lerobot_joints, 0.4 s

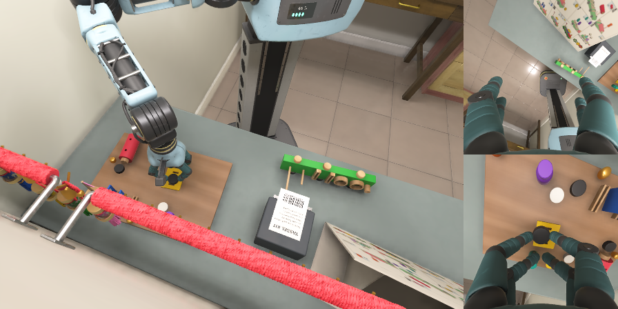R joints 79 92 -95 113 84 -75 125, 369 -431 863, -1 0 -100, -23 -97 1, 22, tips 19 -18 131, 19 20 131, -19 9 128, -19 -9 128. L joints 140 12 -138 41 -35 108 -73, 539 205 1261, 0 0 -100, 0 -100 0, 112, tips 19 66 131, 19 -66 131, -19 -66 131, -19 66 131. Torso joints 685. Base. Camera 694 -369 1463, -49 14 -86, 23 97 3
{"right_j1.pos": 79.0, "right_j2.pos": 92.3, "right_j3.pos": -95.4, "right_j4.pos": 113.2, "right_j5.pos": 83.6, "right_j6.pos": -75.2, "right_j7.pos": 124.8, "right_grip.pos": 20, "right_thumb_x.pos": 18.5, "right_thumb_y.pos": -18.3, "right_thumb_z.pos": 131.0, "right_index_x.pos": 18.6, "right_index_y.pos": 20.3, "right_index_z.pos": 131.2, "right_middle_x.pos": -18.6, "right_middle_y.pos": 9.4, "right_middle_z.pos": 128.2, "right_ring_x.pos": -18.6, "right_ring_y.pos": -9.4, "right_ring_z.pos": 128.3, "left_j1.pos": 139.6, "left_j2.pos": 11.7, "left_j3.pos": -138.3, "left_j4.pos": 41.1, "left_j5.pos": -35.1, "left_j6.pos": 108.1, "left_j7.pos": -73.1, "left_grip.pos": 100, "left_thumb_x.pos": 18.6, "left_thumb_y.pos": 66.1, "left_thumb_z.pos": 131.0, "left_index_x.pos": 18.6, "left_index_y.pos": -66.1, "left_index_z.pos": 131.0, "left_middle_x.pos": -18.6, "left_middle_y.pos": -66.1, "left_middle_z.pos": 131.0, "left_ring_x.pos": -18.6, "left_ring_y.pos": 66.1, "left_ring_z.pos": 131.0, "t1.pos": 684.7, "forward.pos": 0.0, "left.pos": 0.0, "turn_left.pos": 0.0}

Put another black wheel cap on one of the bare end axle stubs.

{"right_j1.pos": 84.8, "right_j2.pos": 76.3, "right_j3.pos": -95.2, "right_j4.pos": 119.5, "right_j5.pos": 83.6, "right_j6.pos": -82.1, "right_j7.pos": 110.9, "right_grip.pos": 6, "right_thumb_x.pos": 18.5, "right_thumb_y.pos": -13.2, "right_thumb_z.pos": 129.0, "right_index_x.pos": 18.6, "right_index_y.pos": 10.0, "right_index_z.pos": 128.0, "right_middle_x.pos": -18.6, "right_middle_y.pos": 9.1, "right_middle_z.pos": 128.5, "right_ring_x.pos": -18.6, "right_ring_y.pos": -9.2, "right_ring_z.pos": 128.5, "left_j1.pos": 139.6, "left_j2.pos": 11.7, "left_j3.pos": -138.3, "left_j4.pos": 41.1, "left_j5.pos": -35.1, "left_j6.pos": 108.1, "left_j7.pos": -73.1, "left_grip.pos": 100, "left_thumb_x.pos": 18.6, "left_thumb_y.pos": 66.1, "left_thumb_z.pos": 131.0, "left_index_x.pos": 18.6, "left_index_y.pos": -66.1, "left_index_z.pos": 131.0, "left_middle_x.pos": -18.6, "left_middle_y.pos": -66.1, "left_middle_z.pos": 131.0, "left_ring_x.pos": -18.6, "left_ring_y.pos": 66.1, "left_ring_z.pos": 131.0, "t1.pos": 684.7, "forward.pos": -0.1, "left.pos": 0.1, "turn_left.pos": 0.0}
